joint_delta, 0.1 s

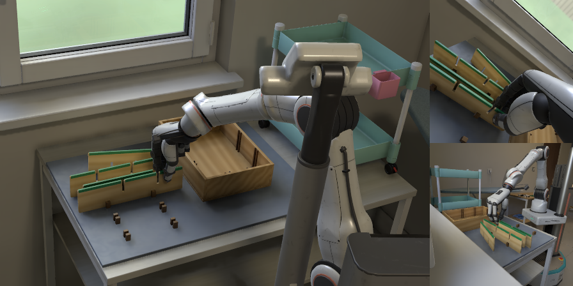R joints -34 16 107 -24 25 19, 588 353 812, -1 0 -100, 92 39 -1, 0, tips 22 57 177, 34 78 178, 9 77 178, -14 58 82, -30 58 75. Torso joints 345. Base. Camera -988 450 1945, 83 -12 -54, -8 -99 9

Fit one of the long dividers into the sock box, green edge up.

R500500500500500501501t502520493i498491496m499490495r499502498l500501498
